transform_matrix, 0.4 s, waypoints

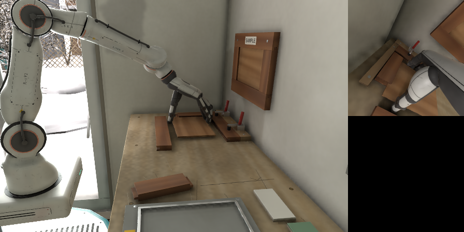R 644 161 19, 3 0 -100, 100 -9 3, 136, tips 21 -13 176, 29 147 177, 5 148 178, -18 146 173, -39 142 148. Camera 383 -781 356, 19 93 -32, 98 -20 0
matrix: 0.094 0.995 0.027 0.644 0.996 -0.094 -0.004 0.161 -0.002 0.027 -1.000 0.019; gripper: 0.136; thumb: 0.021 -0.013 0.176; index: 0.029 0.147 0.177; middle: 0.005 0.148 0.178; ring: -0.018 0.146 0.173; little: -0.039 0.142 0.148

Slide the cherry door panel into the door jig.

matrix: 0.093 0.995 0.045 0.643 0.996 -0.093 -0.005 0.154 -0.001 0.046 -0.999 0.020; thumb: 0.021 -0.014 0.176; index: 0.029 0.148 0.177; middle: 0.005 0.149 0.178; ring: -0.018 0.147 0.173; little: -0.039 0.144 0.148
